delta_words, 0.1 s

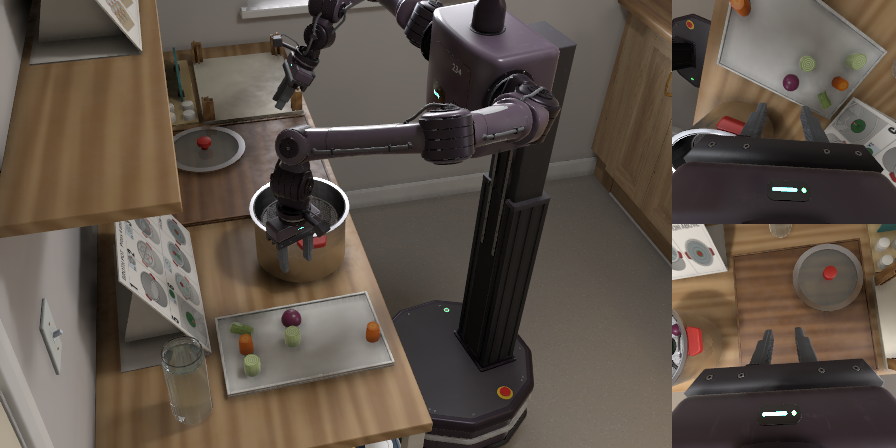R -144 1018 1716, -52 84 -11, -21 0 98, 31. L -78 1076 1159, 0 100 1, -80 1 -60, 49. Base. Camera 1263, 0 64 77, 100 -1 0

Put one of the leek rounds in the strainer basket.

R right 0 L left 5 down 10 near 47 ccw 9 B500500500
